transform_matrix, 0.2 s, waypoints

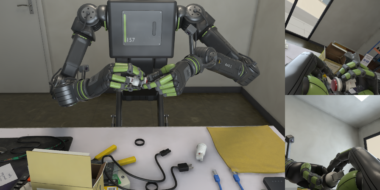R 495 -22 242, 0 97 -22, 44 20 87, 30, tips 15 23 124, 24 69 125, 6 69 125, -10 40 66, -22 39 60. L 497 1 238, 3 -96 -29, -100 -3 0, 15, tips 15 -25 124, 15 -66 125, 7 -45 63, -10 -43 56, -22 -42 51. Camera 1144 -31 499, -91 3 -42, 3 100 1
right matrix: -0.897 0.443 0.003 0.495 0.102 0.200 0.975 -0.022 0.431 0.874 -0.224 0.242; gripper: 0.030; thumb: 0.015 0.023 0.124; index: 0.024 0.069 0.125; middle: 0.006 0.069 0.125; ring: -0.010 0.040 0.066; little: -0.022 0.039 0.060
left matrix: 0.005 -1.000 0.027 0.497 -0.293 -0.028 -0.956 0.001 0.956 -0.003 -0.293 0.238; gripper: 0.015; thumb: 0.015 -0.025 0.124; index: 0.015 -0.066 0.125; middle: 0.007 -0.045 0.063; ring: -0.010 -0.043 0.056; little: -0.022 -0.042 0.051

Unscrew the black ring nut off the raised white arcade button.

right matrix: -0.995 0.105 0.002 0.496 0.025 0.223 0.974 -0.021 0.102 0.969 -0.225 0.242; gripper: 0.014; thumb: 0.016 0.034 0.122; index: 0.023 0.065 0.125; middle: 0.006 0.066 0.124; ring: -0.010 0.040 0.065; little: -0.021 0.039 0.059
left matrix: 0.306 -0.940 -0.149 0.498 -0.315 0.048 -0.948 0.002 0.898 0.337 -0.281 0.236; gripper: 0.000; thumb: 0.017 -0.050 0.116; index: 0.019 -0.043 0.117; ring: -0.011 -0.043 0.056
